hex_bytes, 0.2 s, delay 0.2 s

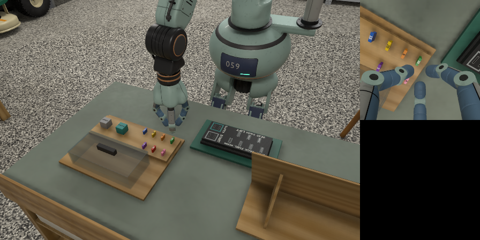R -41 513 585, 0 100 0, 89 0 -46, 21, tips 0 -19 146, 16 9 146, -16 9 146. Base. Camera 1354, -2 65 76, 100 4 0

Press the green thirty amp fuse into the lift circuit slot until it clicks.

7F87FB82B800800800DAB800800800800800800800800800800800800
